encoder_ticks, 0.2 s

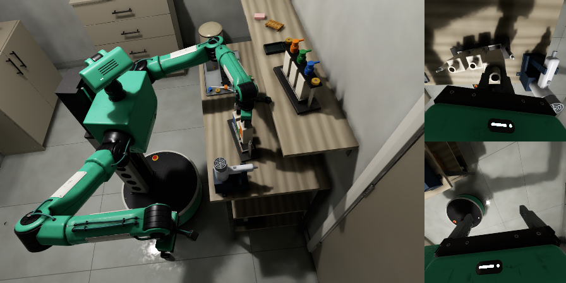R joints 18 116 -8 105 117 -95 10, 404 -565 330, 0 0 -100, 0 -100 0, 110. L joints 101 16 -88 82 -80 97 -114, 620 12 237, 0 1 -100, -1 -100 -1, 23. Torso joints 528. Base. Camera 650 -773 1250, -15 55 -82, 99 11 -10
2256,3373,1961,3241,3384,971,2161,110,3198,2232,1046,2983,1135,3147,751,23,528,0,0,2048

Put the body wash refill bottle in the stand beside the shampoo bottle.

2258,3372,1959,3241,3384,971,2161,110,3173,2236,1033,2997,1114,3124,757,17,528,0,0,2048
